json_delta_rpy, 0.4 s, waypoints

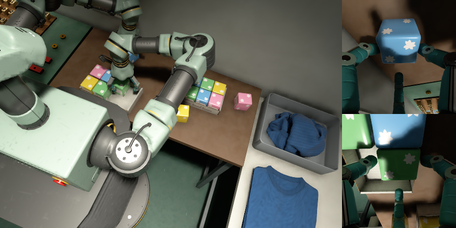R 385 -5 66, 0 0 -100, 81 -58 0, 81, tips 0 -49 147, 42 24 147, -42 24 147. L 576 75 69, 7 18 -98, -98 -15 -10, 68, tips 0 42 147, 37 -21 147, -36 -21 147. Base. Camera -80 -315 907, 44 8 -90, 36 -93 9

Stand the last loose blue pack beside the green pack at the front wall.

{"right": {"position": {"x": -0.1, "y": 0.1, "z": 0.1}, "grip": 0.58, "thumb": {"thumb_x": 0.0, "thumb_y": 0.2, "thumb_z": 0.0}, "index": {"index_x": 0.1, "index_y": 0.3, "index_z": 0.0}, "middle": {"middle_x": -0.3, "middle_y": 0.3, "middle_z": 0.0}}, "left": {"position": {"x": 0.3, "y": -0.1, "z": -0.1}, "grip": 0.42, "thumb": {"thumb_x": 0.0, "thumb_y": -3.0, "thumb_z": -1.0}, "index": {"index_x": -4.4, "index_y": 2.3, "index_z": -1.0}, "middle": {"middle_x": 3.0, "middle_y": 2.0, "middle_z": -1.0}}}
